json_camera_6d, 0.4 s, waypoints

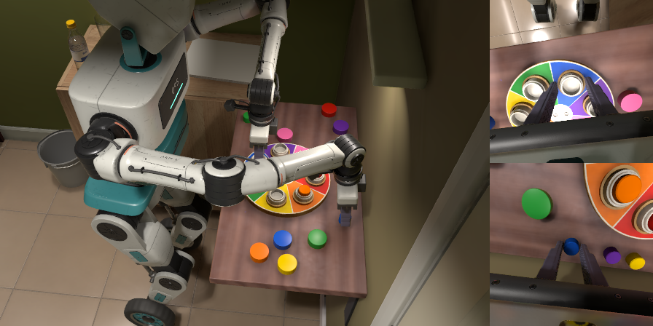R 267 139 1269, 13 65 75, 11 -76 64, 35. L 42 -11 1380, 0 64 77, 10 -77 63, 57. Base. Camera 1094, 0 -64 -77
{"right": {"position": [0.267, 0.139, 1.269], "rotation": [-0.985, 0.000, 0.172, 0.111, -0.764, 0.635], "gripper": 0.035}, "left": {"position": [0.042, -0.011, 1.380], "rotation": [-0.995, -0.080, 0.067, 0.104, -0.766, 0.634], "gripper": 0.057}, "base": [0.000, 0.000, 0.000]}

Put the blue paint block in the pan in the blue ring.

{"right": {"position": [0.267, 0.139, 1.268], "rotation": [-0.985, -0.001, 0.171, 0.111, -0.765, 0.634], "gripper": 0.023}, "left": {"position": [0.044, -0.016, 1.375], "rotation": [-0.994, -0.072, 0.080, 0.106, -0.765, 0.635], "gripper": 0.057}, "base": [0.000, 0.000, 0.000]}
